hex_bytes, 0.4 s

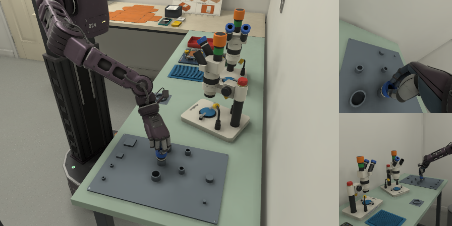R -24 582 619, 0 100 1, 49 1 -87, 13, tips 13 26 104, 20 51 105, 5 51 105, -8 34 56, -18 33 50. Base. Camera 651, 0 59 81, 100 0 0

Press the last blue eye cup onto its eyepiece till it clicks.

7FF7FB8347F87FF800D2B80080080080B80E805800800800800800800800800800800800800
